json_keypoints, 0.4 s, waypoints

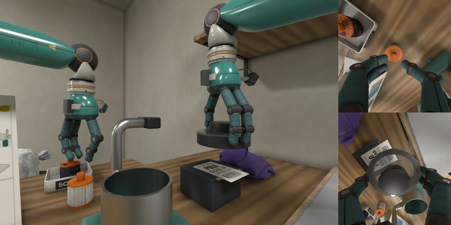R 548 17 1039, 1 -1 -100, -88 -48 -1, 101, tips 0 -61 146, 12 58 146, -12 57 146. L 495 347 980, 0 1 -100, -9 -100 -1, 30, tips 0 24 145, 12 -23 147, -12 -23 146. Base. Head 17 0. Camera 193 27 1083, 95 30 0, 30 -95 0
{"right": {"points": [546.3, 18.5, 1159.4, 601.2, 45.9, 1039.8, 494.9, -11.5, 1039.0], "thumb": [0.0, -60.7, 145.5], "index": [11.5, 57.6, 146.1], "middle": [-11.5, 57.0, 146.2]}, "left": {"points": [494.9, 346.4, 1099.7, 492.8, 322.4, 979.5, 497.0, 371.8, 979.8], "thumb": [0.0, 23.9, 145.3], "index": [11.5, -23.0, 146.7], "middle": [-11.5, -22.6, 146.4]}, "base": [0.0, 0.0, 0.000], "head": [0.303, 0.001]}

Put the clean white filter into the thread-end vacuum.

{"right": {"points": [546.3, 18.6, 1159.5, 594.4, 42.4, 1039.9, 501.5, -7.9, 1039.2], "thumb": [0.0, -33.8, 146.6], "index": [11.5, 33.1, 146.4], "middle": [-11.5, 33.5, 146.5]}, "left": {"points": [495.0, 346.3, 1077.1, 493.1, 324.9, 957.0, 496.8, 368.9, 957.2], "thumb": [0.0, 20.4, 145.1], "index": [11.5, -20.0, 146.7], "middle": [-11.5, -20.6, 146.4]}, "base": [-0.1, -0.1, 0.000], "head": [0.303, -0.001]}
